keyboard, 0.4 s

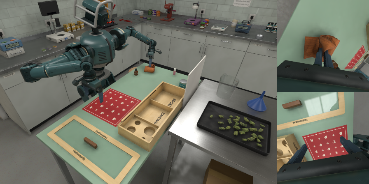R -257 590 756, 0 100 0, -83 0 56, 110. L 113 719 1402, -10 86 -51, -16 -52 -84, 7. Base. Camera 763, 0 59 81, 100 0 0

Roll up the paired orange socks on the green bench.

L> d2 r22 w10 i10 l2 z52
